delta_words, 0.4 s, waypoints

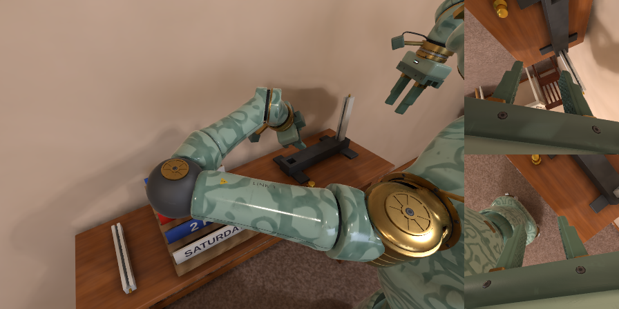R 406 323 583, -32 95 0, 3 1 100, 43. L 163 411 591, 51 75 43, -6 -47 88, 49. Base. Camera 638, -5 61 79, 100 8 0

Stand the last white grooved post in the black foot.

R right 0 tipaway 0 L left 123 down 33 near 94 tipaway 6 cw 7 tipleft 25 close 1 B500500500
